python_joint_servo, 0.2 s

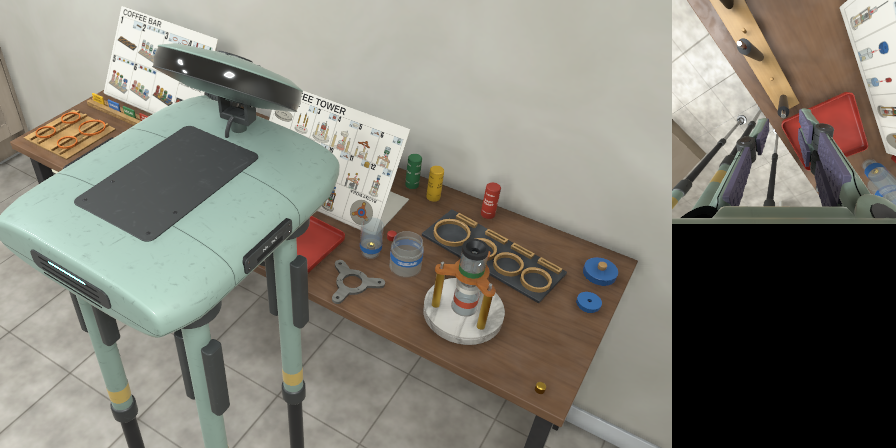R joints -119 90 62 132 -110 -110 103, 407 264 179, 0 -1 -100, 87 -50 0, 38. Torso joints 605. Base. Camera -608 -697 1253, 63 40 -66, 55 -83 2
arm.servo_j([-2.080, 1.567, 1.085, 2.309, -1.921, -1.923, 1.797])
arm.gripper.move(0.038)
torso.move(0.605)
base.move(0.000, 0.000, 0.000)

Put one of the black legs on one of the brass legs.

arm.servo_j([-2.070, 1.539, 1.092, 2.322, -1.893, -1.938, 1.785])
